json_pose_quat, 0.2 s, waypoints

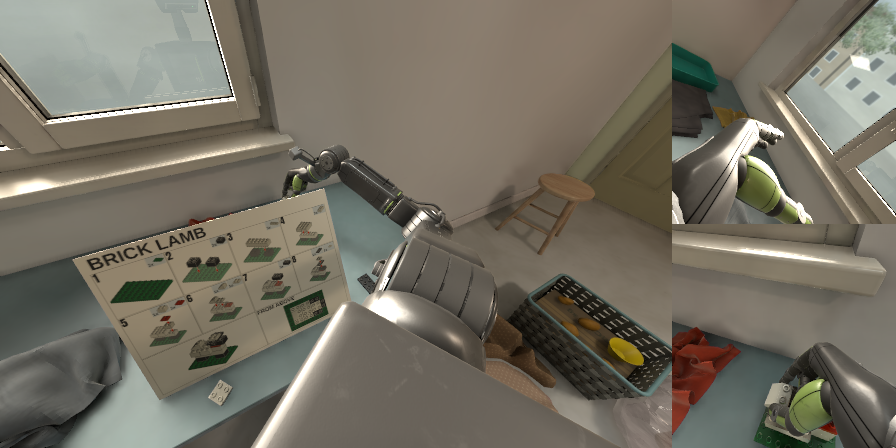R 498 -486 836, 27 47 -84, 86 -50 0, 14, tips 15 26 124, 15 66 125, 7 45 63, -10 43 56, -22 42 51. L 510 202 1087, 62 -77 -12, -78 -63 -2, 96, tips 15 12 123, 21 -106 124, 4 -106 125, -13 -107 122, -28 -104 102. Head -59 44. Camera 63 -72 1281, 37 -62 -70, -86 -52 0
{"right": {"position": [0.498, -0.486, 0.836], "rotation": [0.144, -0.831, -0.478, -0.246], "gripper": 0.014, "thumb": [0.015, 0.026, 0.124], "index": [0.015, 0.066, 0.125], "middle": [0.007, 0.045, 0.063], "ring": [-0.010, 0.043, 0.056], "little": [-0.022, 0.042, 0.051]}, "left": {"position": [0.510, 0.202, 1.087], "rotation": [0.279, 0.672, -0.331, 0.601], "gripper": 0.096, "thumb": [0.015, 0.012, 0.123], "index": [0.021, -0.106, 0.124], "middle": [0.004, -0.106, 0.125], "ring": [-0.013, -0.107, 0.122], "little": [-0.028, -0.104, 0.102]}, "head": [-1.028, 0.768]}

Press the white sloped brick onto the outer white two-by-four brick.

{"right": {"position": [0.498, -0.485, 0.836], "rotation": [0.144, -0.831, -0.477, -0.246], "gripper": 0.000, "thumb": [0.019, 0.062, 0.110], "index": [0.021, 0.033, 0.110], "ring": [-0.010, 0.042, 0.056]}, "left": {"position": [0.511, 0.202, 1.087]}}
